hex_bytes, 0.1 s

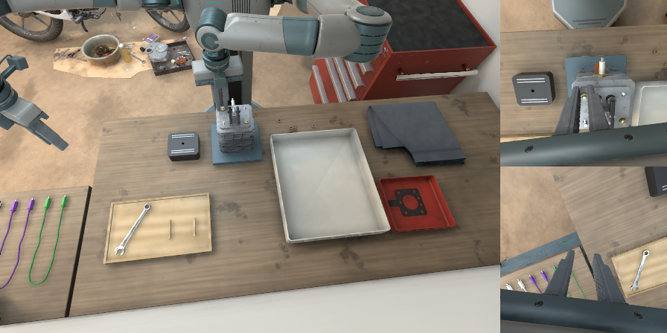R -513 586 355, 0 100 0, 91 0 -41, 33. L -77 631 524, 0 100 0, 98 0 21, 12. Base. Camera 813, 2 90 44, 100 -2 0

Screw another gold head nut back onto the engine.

800800800800800800BDB8008008007FE80A817D3C800800800
